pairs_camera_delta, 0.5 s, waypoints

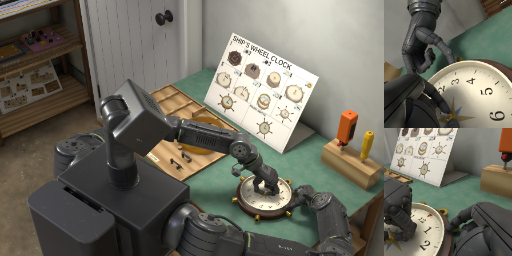R 317 228 1662, -59 39 70, 44 -58 69, 41, tips 17 3 104, 15 75 106, 5 37 61, -8 34 54, -18 33 49. L 239 215 1701, 1 78 63, -95 -18 24, 4, tips 18 -27 90, 15 -50 92, 5 -37 53, -8 -35 47, -18 -35 42. Base. Camera 2054, -1 -78 -63

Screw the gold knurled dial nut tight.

R: position x=-1 y=+5 z=+4 rotation rx=-0.7 ry=+0.0 rz=-0.1 grip=-2 thumb thumb_x=-5 thumb_y=+1 thumb_z=+0 index index_x=-3 index_y=+0 index_z=+0 middle middle_x=+0 middle_y=+0 middle_z=+0 ring ring_x=+0 ring_y=+0 ring_z=+1 little little_x=+1 little_y=+0 little_z=+1 | L: position x=+0 y=+1 z=+1 rotation rx=+0.0 ry=+0.1 rz=+0.1 grip=+5 thumb thumb_x=+0 thumb_y=+4 thumb_z=+0 index index_x=+0 index_y=-2 index_z=+0 middle middle_x=+0 middle_y=+0 middle_z=+0 ring ring_x=+0 ring_y=+0 ring_z=+0 little little_x=+0 little_y=+0 little_z=+0 | base forward=+0 left=+0 turn_left=+0.0
